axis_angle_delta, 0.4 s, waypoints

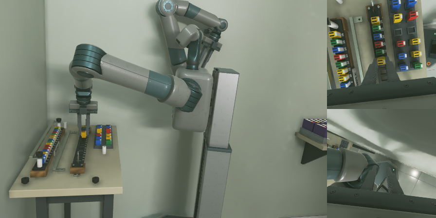R -7 -304 416, 33 -6 -94, -83 -50 -26, 30. L 561 118 63, 5 -18 -98, -96 -28 0, 24. Base. Camera 106 1353 545, 5 -97 -25, -99 -8 9

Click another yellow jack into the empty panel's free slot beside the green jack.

right position: 0.0 0.0 0.0
left position: -0.1 0.1 -1.0; rotation: 0.96 0.27 0.00 3.6; gripper: 0.0
base: 0.0 0.0 0.0
